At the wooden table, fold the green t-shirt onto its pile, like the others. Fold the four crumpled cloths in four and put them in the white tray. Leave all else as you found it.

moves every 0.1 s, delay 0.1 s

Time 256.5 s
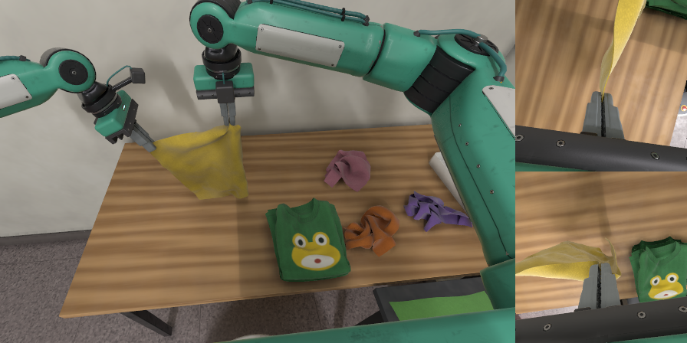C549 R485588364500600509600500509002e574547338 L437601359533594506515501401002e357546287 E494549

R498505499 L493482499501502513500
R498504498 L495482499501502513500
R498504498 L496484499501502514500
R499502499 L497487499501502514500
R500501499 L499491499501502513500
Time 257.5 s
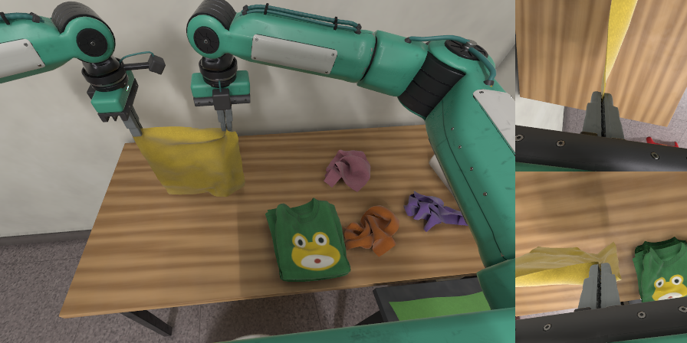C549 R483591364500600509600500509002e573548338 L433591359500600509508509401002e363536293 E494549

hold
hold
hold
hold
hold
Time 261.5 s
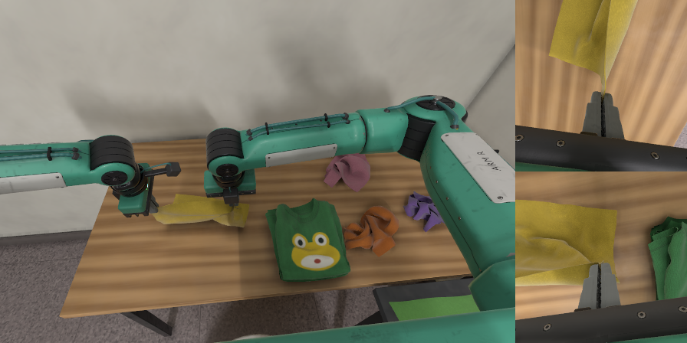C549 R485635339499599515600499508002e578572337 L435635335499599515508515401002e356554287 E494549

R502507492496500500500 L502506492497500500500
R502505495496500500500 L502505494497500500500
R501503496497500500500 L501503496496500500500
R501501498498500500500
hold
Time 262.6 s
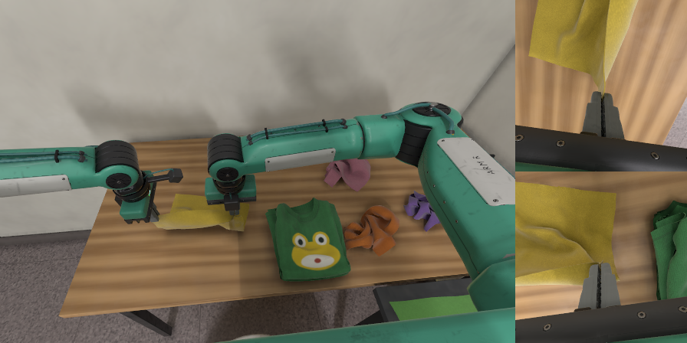C549 R485638336500600507600500507002e578574336 L435638332500600506507506400002e357556288 E494549

R499501503498502500500 L500501507496502500500
R499502504498502500500 L499502509495502500500
R499503506498502500500 L499502511495502500500e509498511
R499503506498502500500 L499503512496502500500
R499503506498502500500 L499503513496502500500
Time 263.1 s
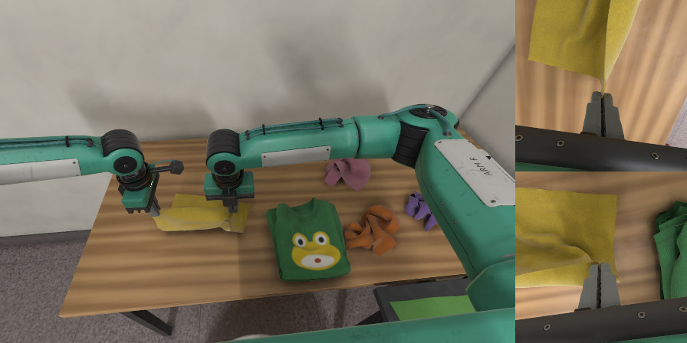C549 R484639339500600503600500504002e577575336 L434639337500600497504497400002e360555292 E494549

R499503507498502500500 L498504513495502500500
R499505506498502500500 L498504512495502500500
R500505507499503500500 L500505512495502500500
R500505507500503500500 L501505512495503500500
R501506508500503500500 L501506513494504500500
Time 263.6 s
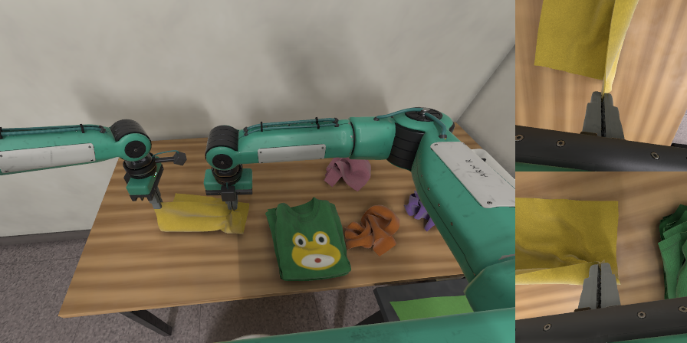C549 R484642343500600500600500499002e576577336 L434642344500599488500488401002e364557297 E494549

R501508508500503500500e498502499 L501507513494504501500
R502510509500504500500e499502499 L501509514494503501500
R502510509500504500500 L501510514495503501500
R502511509500504501500 L502511513494503500500
R501510510500503501500 L502510514494503500500
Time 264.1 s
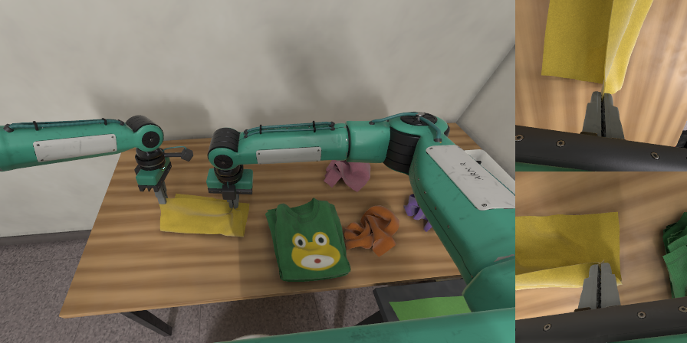C549 R484648348500600500600500493002e575580335 L434648352499597477494477403002e372561304 E494549

R502510510501503500500 L502510513494503500500
R502511509501503500500 L502510512495504501500
R502513508500503500500 L502512511495503501500
R502514508500503500500 L502513512495502501500
R502515509 L501514512494502501500
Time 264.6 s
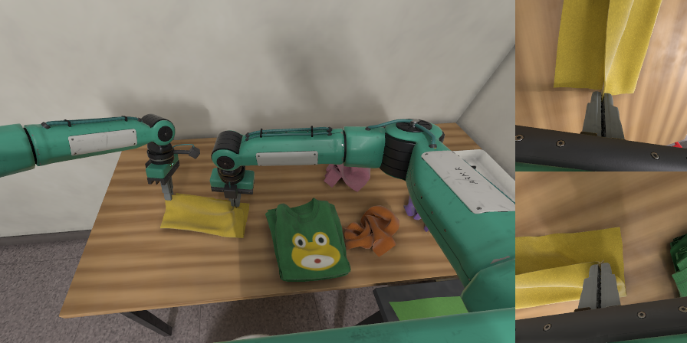C549 R485655353500600500599500488002e574583335 L435655359496594466489466407002e382567311 E494549

R502516510500502500500 L501515511494502501500
R502517509500502500500 L502514511495502501500
R501515507501502500500 L502513509495502501500e527512514
R501511505501502500500 L501510507495503501500
R501506503500502500500 L501506504495502501500
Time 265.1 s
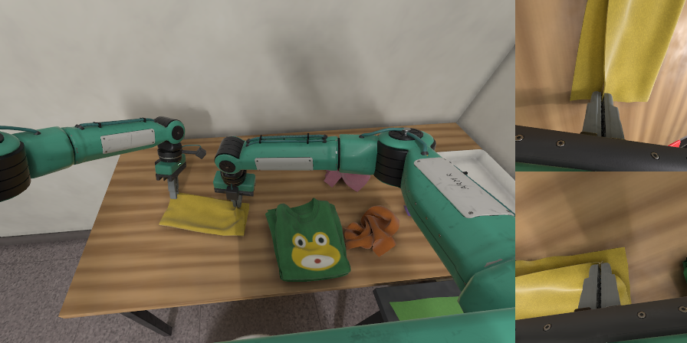C549 R485663358500600500599500485002e572587333 L435662364494590457486456411002e393573317 E494549

R501503501500502500500 L501502501497501501500
hold
hold
hold
L500499499499500500500
hold
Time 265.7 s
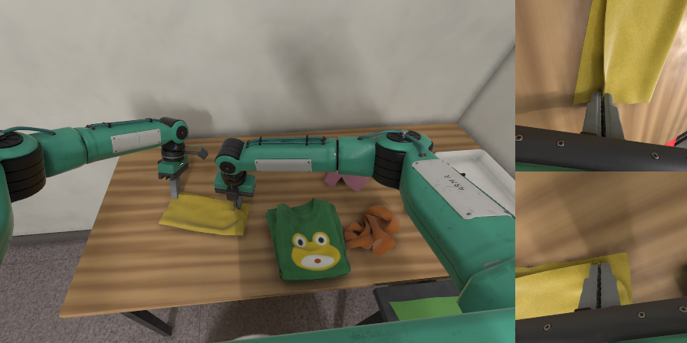C549 R485664358500600500599500483002e572588333 L435663365492589454485453413002e396574318 E494549

R501499500
hold
hold
hold
R501499500500500500515 L501499500500500500510
R502499499500500500532 L501498500500500500516
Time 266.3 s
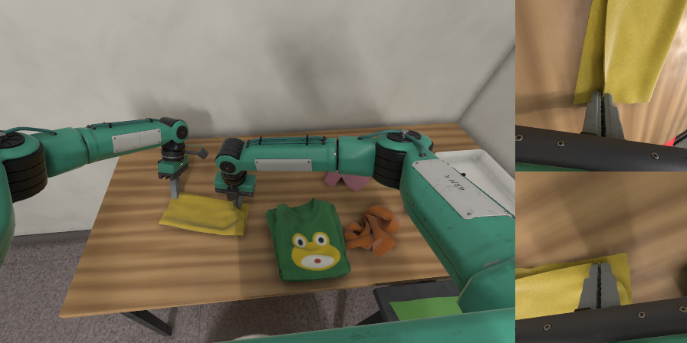C549 R485664359500600500599500483003e572588333 L435663365493588453485453413002e396574318 E494549

R503498499 L501498500
R503498499500500500503 L500498501501500500504
R502495499e501496501 L501496503
R502493498500500500503e500493502 L501493505500500500504
R502489499e503494501 L501490507
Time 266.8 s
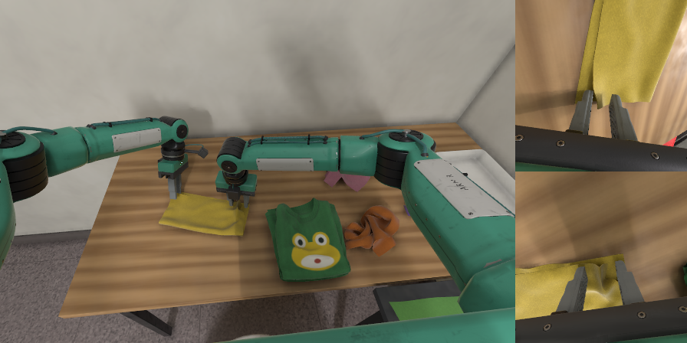C549 R486663359500600500599500483040e573586334 L435662366493588454485453413026e397574318 E494549

R502486499e502495501 L501488509500500500504
R502484499e501493502 L501486508
R502484499 L500485505501500500500
R503484497 L498484500504498500500
R503484495500500500503 L496483496506496500505
